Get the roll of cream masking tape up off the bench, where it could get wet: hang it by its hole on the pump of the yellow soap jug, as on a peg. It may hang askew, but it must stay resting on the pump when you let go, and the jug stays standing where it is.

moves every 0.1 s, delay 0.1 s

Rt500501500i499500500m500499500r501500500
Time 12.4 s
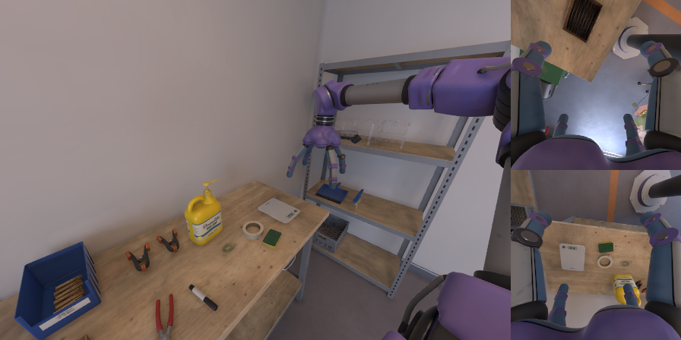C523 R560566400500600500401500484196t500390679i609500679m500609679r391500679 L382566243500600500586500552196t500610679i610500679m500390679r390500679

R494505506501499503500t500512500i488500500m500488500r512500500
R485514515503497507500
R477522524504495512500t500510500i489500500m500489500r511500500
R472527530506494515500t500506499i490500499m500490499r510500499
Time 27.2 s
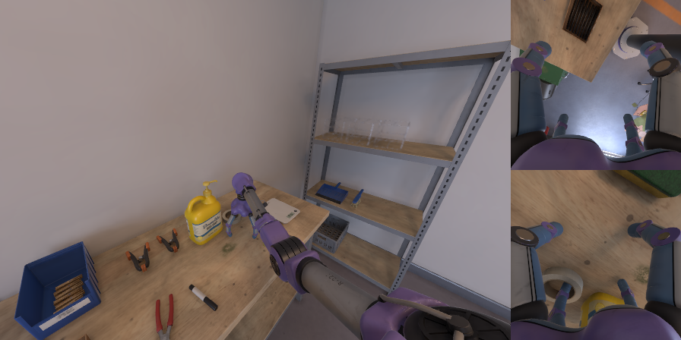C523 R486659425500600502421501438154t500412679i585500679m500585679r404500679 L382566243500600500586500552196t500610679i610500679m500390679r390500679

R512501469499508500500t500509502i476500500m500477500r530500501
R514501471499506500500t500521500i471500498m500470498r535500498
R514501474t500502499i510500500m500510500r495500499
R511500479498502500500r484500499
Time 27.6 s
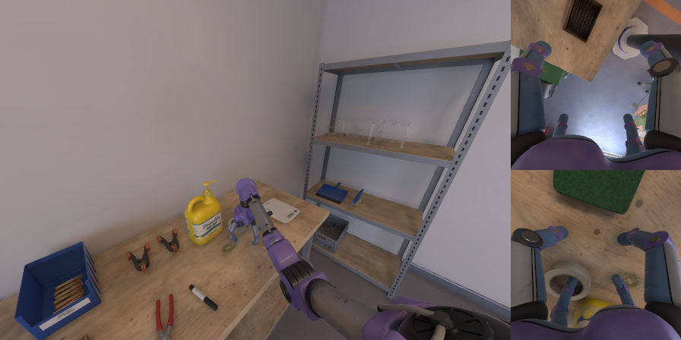C523 R491659413499600503416501446118t500425680i562500679m500562679r436500679 L382566243500600500586500552196t500610679i610500679m500390679r390500679

R506492490
R500480504498498500500
R490475521499493500500
R481480533499489499500r499500500
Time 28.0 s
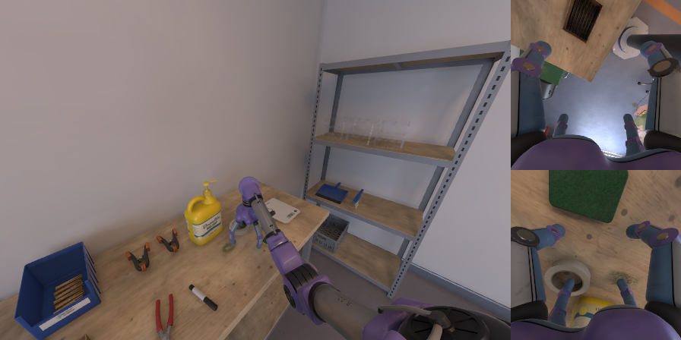C523 R491652414499600501418500443149t500416679i584500679m500584679r415500679 L382566243500600500586500552196t500610679i610500679m500390679r390500679

R477489536499487499500
R478496532500488500500
R480501529501489500500
R481504527501490500500
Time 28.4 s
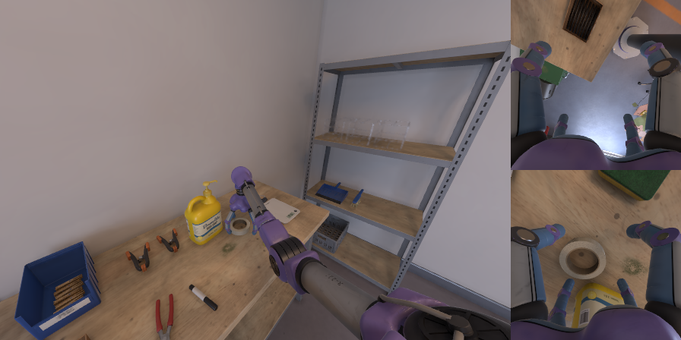C523 R483650426500600499428499431150t500415679i584500679m500585679r415500679 L382566243500600500586500552196t500610679i610500679m500390679r390500679

R483507523501492500500
R488507517502494500500
R494504509
hold
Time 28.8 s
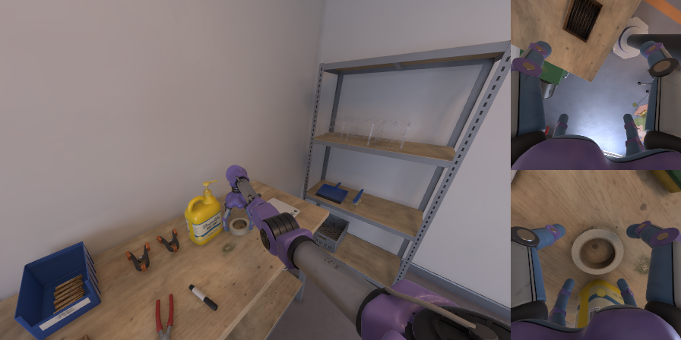C523 R477652434501600498436499423150t500415679i584500679m500585679r415500679 L382566243500600500586500552196t500610679i610500679m500390679r390500679

hold
hold
hold
hold
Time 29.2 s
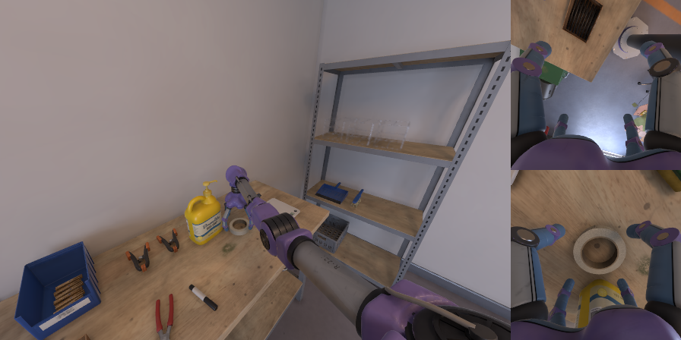C523 R477652434500600500436500424150t500415679i584500679m500585679r415500679 L382566243500600500586500552196t500610679i610500679m500390679r390500679

R502506496t500511500i490500500m500490500r510500500
R504513492t500513500i489500500m500489500r511500500
R504519493i489500500m500489500r511500500
R502518498i488500500m500489500r512500500
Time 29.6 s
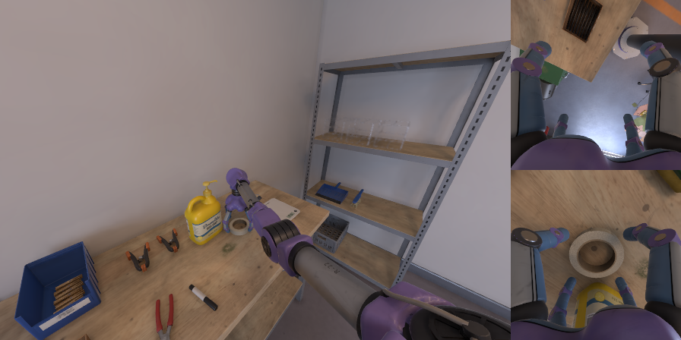C523 R478656432500600500436500424131t500426679i576500679m500576679r424500679 L382566243500600500586500552196t500610679i610500679m500390679r390500679

R501511500t500502500i488500500m500488500r512500500
R500504500t500503500i488500500m500488500r512500500
Rt500511500i488500500m500488500r512500500
Rt500512500i495500500m500489500r511500500
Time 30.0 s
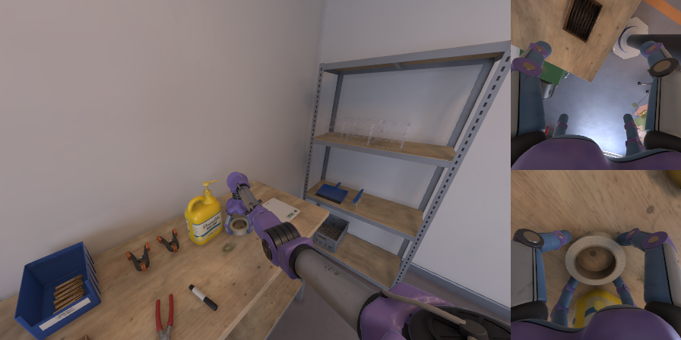C523 R478660432500600500435500424114t500430679i563500679m500564679r436500679 L382566243500600500586500552196t500610679i610500679m500390679r390500679

Rt500512500i500500499m501500500r499500500
Rt500503499i493500498m500494498r506500498
Rt500510498i481500496m500482496r517500496
Rt500516496i471500493m500470492r528499493
Rt500519495i469500492m500468491r531500492
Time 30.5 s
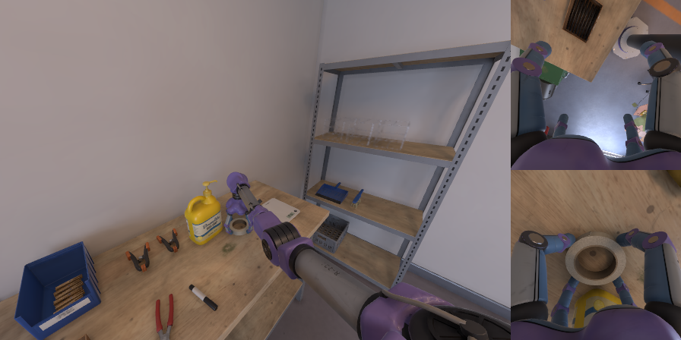C523 R478660432500600500435500424106t500437679i562500679m500562679r437500679 L382566243500600500586500552196t500610679i610500679m500390679r390500679

Rm501470492
Ri471501492r530501492
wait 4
R500488500500499504500
R500475501499499509500
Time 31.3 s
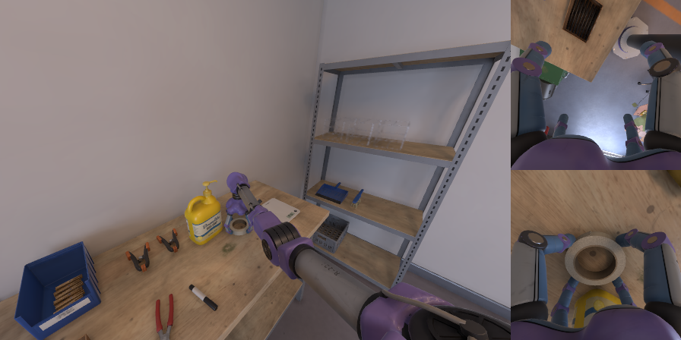C523 R478660432500600500436500423104t500438679i561500679m499561679r438499679 L382566243500600500586500552196t500610679i610500679m500390679r390500679

R501466502498499513500
R500464502498499516500
R499467503498499518500
R498470502497499518500
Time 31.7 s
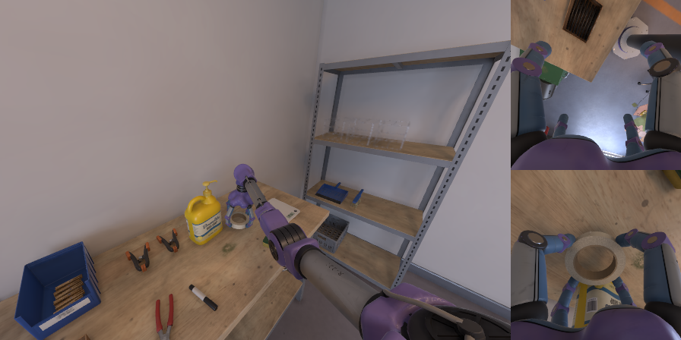C523 R477646432481598498438486423104t500438679i561500679m499561679r438500679 L382566243500600500586500552196t500610679i610500679m500390679r390500679

R498472503496499518500r530502492
R498471503497499519500
R499472503497499519500
R499472502498499519500
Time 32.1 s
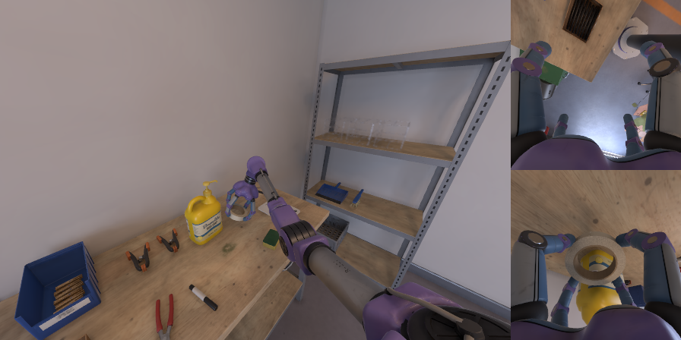C523 R476634433456590494445468423104t500438679i561500679m499561679r438500679 L382566243500600500586500552196t500610679i610500679m500390679r390500679

R498472503498499518500
R498473502497499518500
R498473503497499519500
R498473503498499519500
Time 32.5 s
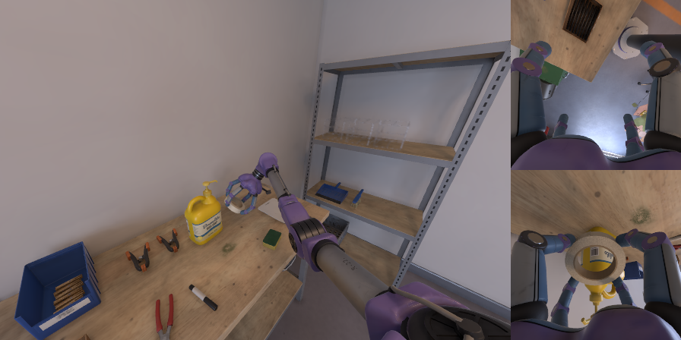C523 R474624434437577491455455423104t500438679i561500679m499561679r438500679 L382566243500600500586500552196t500610679i610500679m500390679r390500679

R498473503498499518500i471502492r530502492
R498473502497499518500
R498474502497500517500
R498477502498500516500
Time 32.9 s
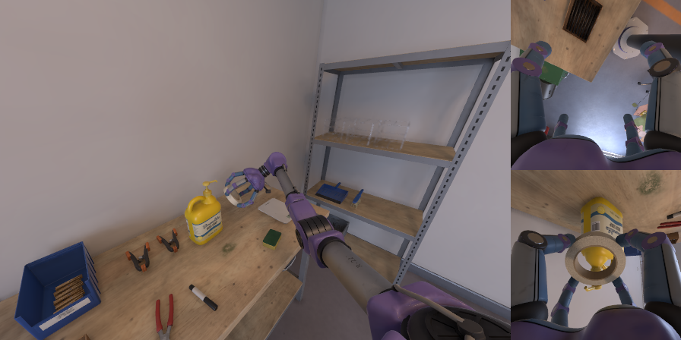C523 R473610435418556487472441425104t500438679i561500679m499561679r438500679 L382566243500600500586500552196t500610679i610500679m500390679r390500679

R498482502499499513500
R499487502499499509500
R500492501499500505500
hold
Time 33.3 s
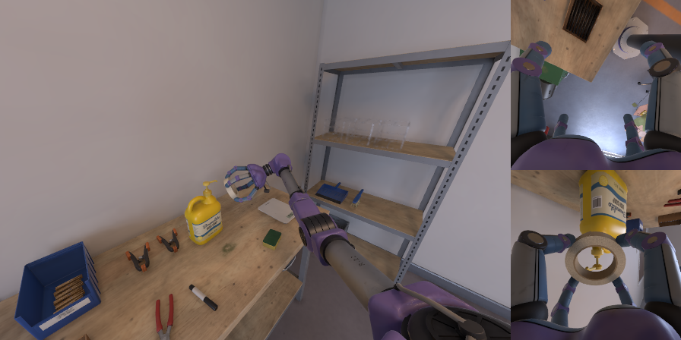C523 R471603436410541486482436426104t500438679i561500679m499561679r438500679 L382566243500600500586500552196t500610679i610500679m500390679r390500679

hold
hold
R488494499
R475488498
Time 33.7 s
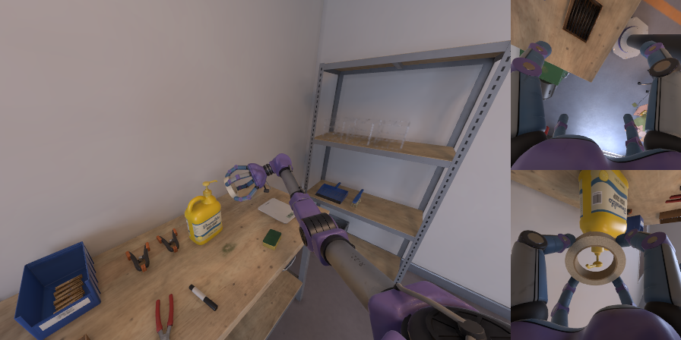C523 R472602436410541486483435426104t500438679i561500679m499561679r438500679 L382566243500600500586500552196t500610679i610500679m500390679r390500679

R468485497
R469487496i471503493m502470492r530503493
R472489496
R474493495
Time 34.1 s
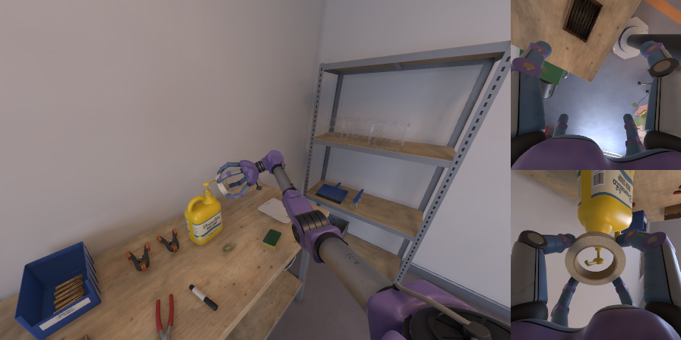C523 R459597434410541485483435426104t500438679i561500679m500561679r438500679 L382566243500600500586500552196t500610679i610500679m500390679r390500679

R478496494
R482498494
R486502494
R490504493
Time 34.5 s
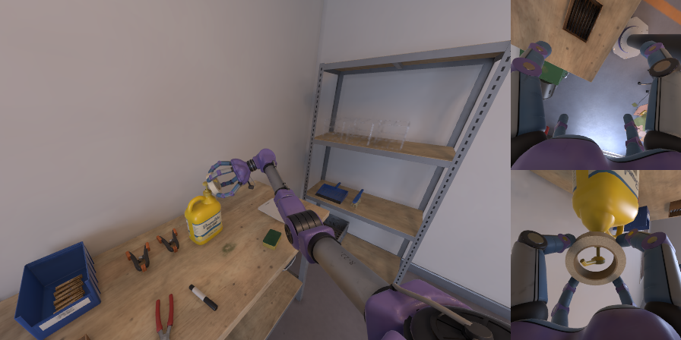C523 R451595433410541486482435426104t500438679i561500679m500561679r438500679 L382566243500600500586500552196t500610679i610500679m500390679r390500679

R496507495
R500508498
R500508500
R500507500
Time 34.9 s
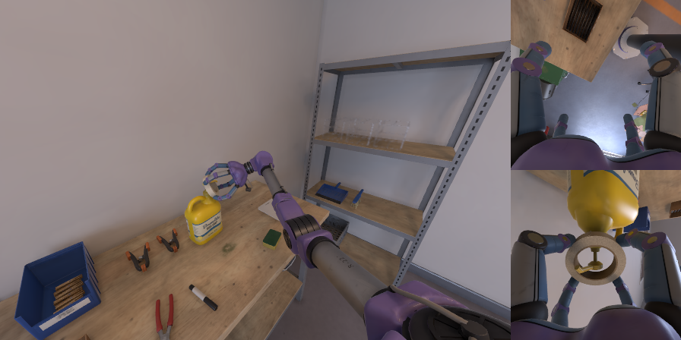C523 R448598430410541486482435426104t500438679i561500679m500561679r438500679 L382566243500600500586500552196t500610679i610500679m500390679r390500679

hold
Ri471504492m501470492r529502492
hold
hold
Rt500509498i485502497m501484497r515501497
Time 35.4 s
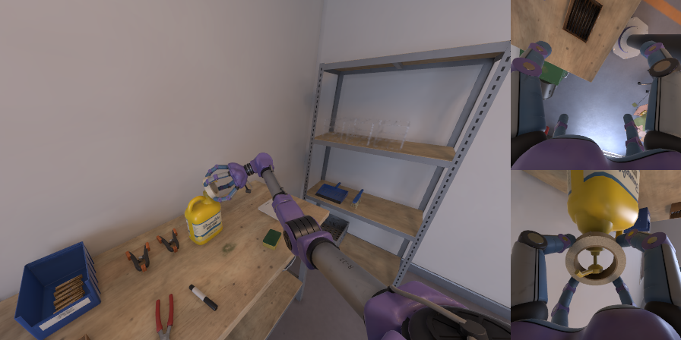C523 R448600430410540486483435426105t500438678i562501679m499562679r437501679 L382566243500600500586500552196t500610679i610500679m500390679r390500679

Rt500499500i500499500m500499500r501500500
Rt500498500i502500500m500502500r498500500
Rt500496500i504500500m500504500r496500500
Rt500490500i510500500m500510500r490500500
Rt500480500i521500500m501521499r479500500
Rt500485500i517499500m501516499r484499500
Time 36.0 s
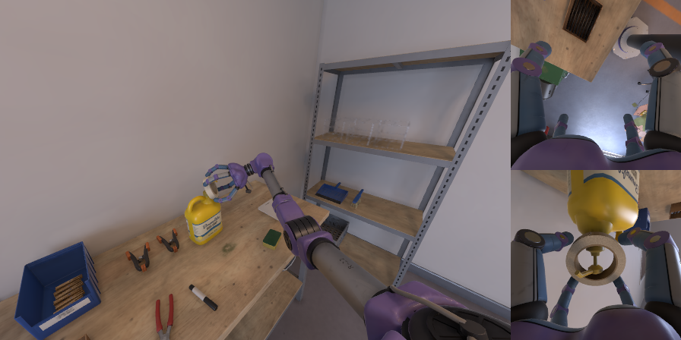C523 R448600430410541486483435426126t500427679i572501679m500572679r427501679 L382566243500600500586500552196t500610679i610500679m500390679r390500679

Ri510499500m500510500r491499500
Rm500502500
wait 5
R500501500
hold
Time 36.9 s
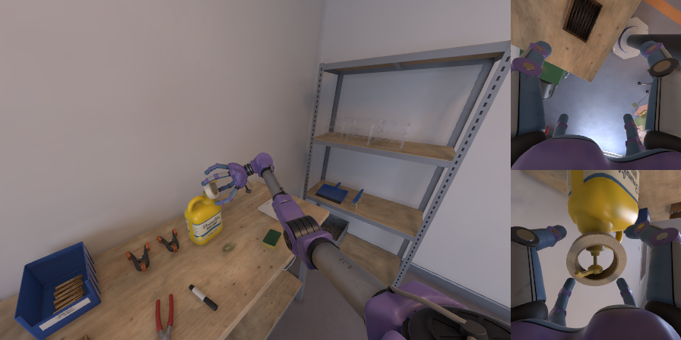C523 R448600430410541486483435426144t500418679i582500679m500582679r418500679 L382566243500600500586500552196t500610679i610500679m500390679r390500679

R506498501
R516492503
R529488505
R540485506
